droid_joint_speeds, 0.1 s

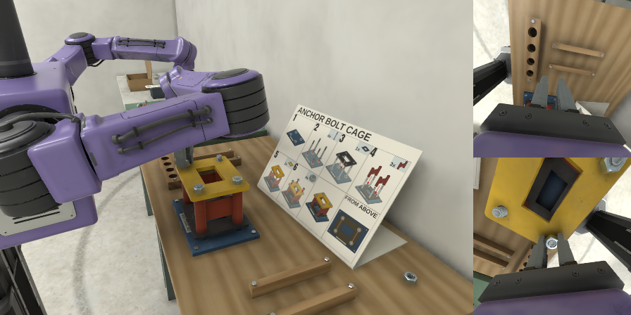R joints 101 9 83 104 68 100 115, 366 70 164, 0 0 -100, -79 -62 0, 23. L joints 127 67 58 112 -43 -106 -21, 460 306 212, 0 0 -100, 100 -9 0, 20. Torso joints 745. Base. Camera 145 -677 538, 41 80 -43, 89 -46 -1

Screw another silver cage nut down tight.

[-0.02, -0.01, 0.01, -0.01, -0.02, 0.02, 0.23, 1.00, -0.01, 0.00, 0.00, -0.01, 0.00, 0.00, -0.01, 0.79, 0.000, 0.000, 0.000, 0.00]
